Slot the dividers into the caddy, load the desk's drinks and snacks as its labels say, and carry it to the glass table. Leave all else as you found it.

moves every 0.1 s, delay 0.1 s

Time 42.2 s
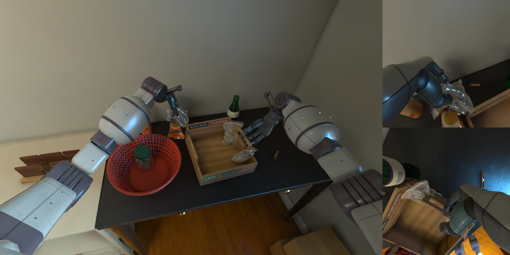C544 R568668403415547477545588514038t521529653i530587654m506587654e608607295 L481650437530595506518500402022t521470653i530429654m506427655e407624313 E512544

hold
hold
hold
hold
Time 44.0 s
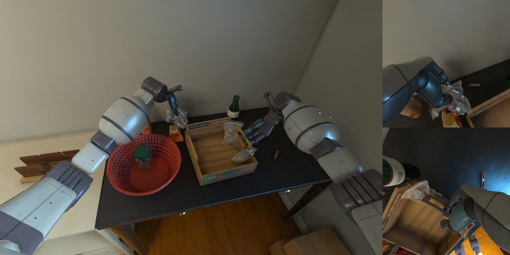C544 R568668403415547477545588514018t522539653i530577655m506577654e608607295 L481650437530595506518500402021t521470653i530429654m506427655e407624313 E512544

Rt499504500i501500500m499500500
Rt499504500i500501500m500501500
Rt500505500
Rt500505500
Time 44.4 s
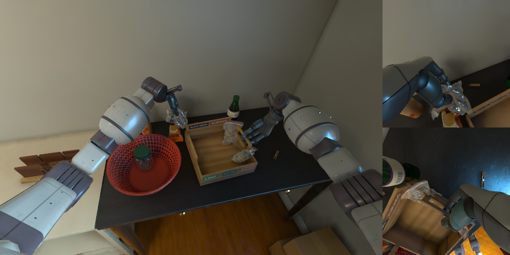C544 R568668403415547477545588514012t521544653i530576655m506577655e608607295 L481650437530595506518500402021t521470653i530429654m506428655e407624313 E512544

Rt500505500
Rt500501500i500498500m500499500
Rt501511496i500491497m500495498
Rt503524490i500482494m500491496
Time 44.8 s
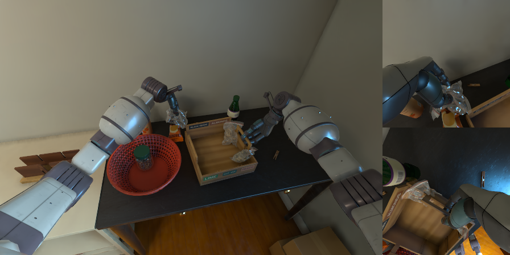C544 R568668403415547477545588514009t521547654i530576655m506577655e608607295 L481650437530595506518500402021t521470653i530429654m506428655e407624313 E512544

Rt504534484i499477491m500488495
Rt504531485i499478491
Rt503522490i499479491 Lt500494500i500493500m500493500
Ri500478491 Lt500496500i500491500m500492500
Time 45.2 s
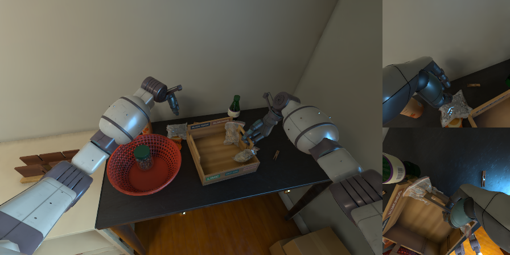C544 R567668402415547477545588514000t522559649i529571653m506567651e608607295 L481650437531595506518500402017t521467653i530429654m506429654e407624313 E512544

Rt504522489i500479491m501498499 Lt500497500
Rt504523488m501496498 Lm500497500
hold
hold
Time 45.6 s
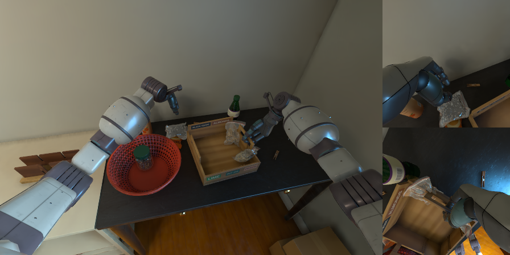C544 R567668403415547477545588514000t521559649i527572653m506567651e608607295 L481650437530595505518500402022t521463653i530421654m506421654e407624313 E512544

hold
hold
R503498495500499500500
R506498489
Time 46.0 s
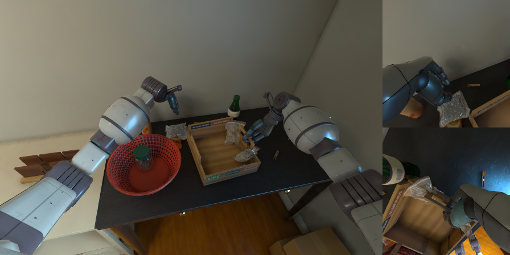C544 R568668402415547477545588514000t521559649i527572653m506567651e608607294 L481650437530595505518500402022t521463653i530421654m506421654e407624313 E512544

R509499486
R512498486
R517498490
R521498495
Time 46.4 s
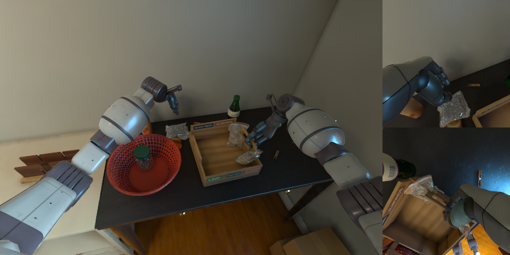C544 R571668397415547476545588514000t521559649i527572653m506567651e613609289 L481650437531595505518500402022t521463653i530421654m506421654e407624313 E512544

R525498500
R525498502 L500502500
R525498502 L500512500
R525498501 L500524499
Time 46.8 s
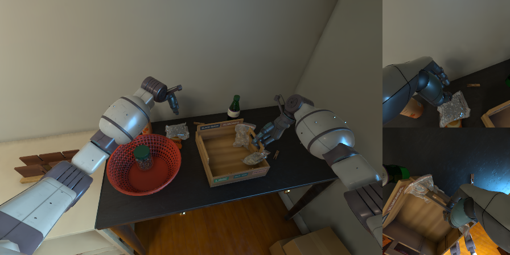C544 R581668397415546476544589514000t521559649i527572653m506567651e615607290 L481650437530595505518500402022t521463653i530421654m506421654e407624312 E512544

R525499501 L500532499
R524498503 L499532500e501507494
R520497503 L500531500
R515498502 L499531499
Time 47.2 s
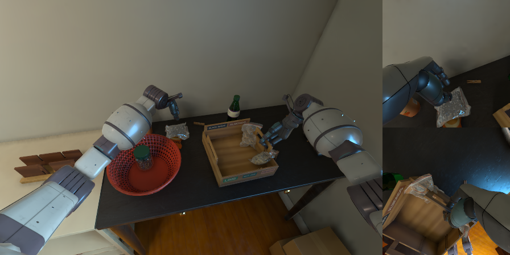C544 R591668398415546476544589514000t521559649i527572653m506567651e615603292 L481663437530595505518500402022t521463653i530421654m506421654e408627310 E512544

R509499501 L500531499
R504498501 L500529499
L500525499
L499521499
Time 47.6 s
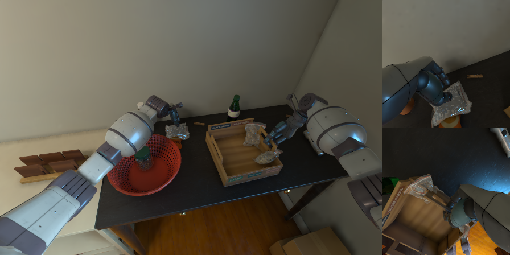C544 R594668398415547476545588514000t521559649i527572653m506567651e615602293 L481675437531595505517500402022t521463653i530421654m506421654e410631307 E512544

L499519500
L500519500
L500519499
L500520499
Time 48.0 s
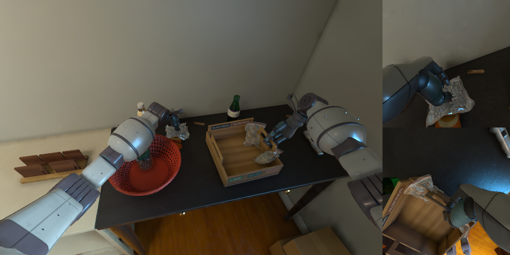C544 R594668399415547476545588514000t521559649i527572653m506567651e615602293 L481682437531595505518500402022t522464653i530420654m506421654e412632307 E512544

L500518498
Lt498499500i499500501
Lt497499500m499499502
hold
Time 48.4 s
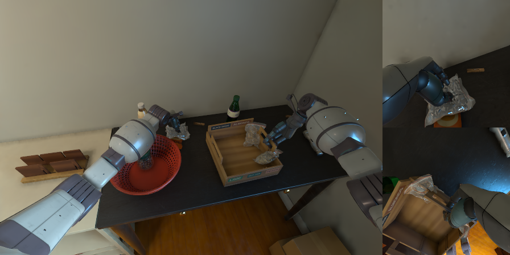C544 R594668399415547476545588514000t521560649i527572653m506567651e615602294 L481684438531595506517501402023t523465653i530421655m506421653e413633308 E512544

Lm499498502
Lt496497500
hold
R500496505 Lm500497502
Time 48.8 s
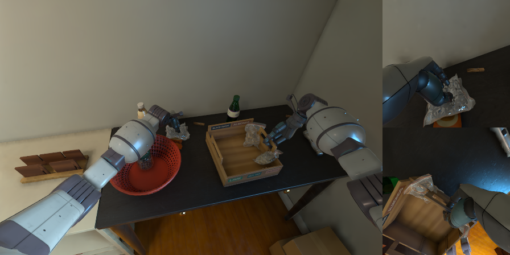C544 R594668399415547476545588514000t521560649i527572653m506567651e615602294 L481684438531595506518501402021t523464653i530422655m505422654e413633307 E512544

R500495506 Lt496498500
Li500498500m500496502
R501498503 Lt496499499
Lm500496502
